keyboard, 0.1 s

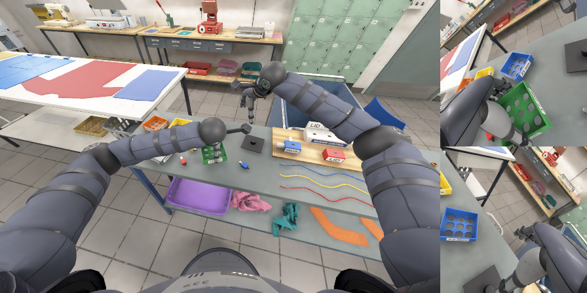R 114 375 524, 0 100 0, -19 1 98, 96, tips 15 -12 123, 21 106 124, 4 106 125, -13 107 122, -28 104 102. L -27 454 387, 0 100 0, 21 0 -98, 93, tips 15 10 124, 21 -97 124, 4 -98 125, -12 -98 122, -27 -91 108. Camera 1388, 0 75 66, 100 0 0

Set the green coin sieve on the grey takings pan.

L> a20 r7 w3 e3 x15 thumb 0 -5 1 index -1 2 0 middle 0 1 0
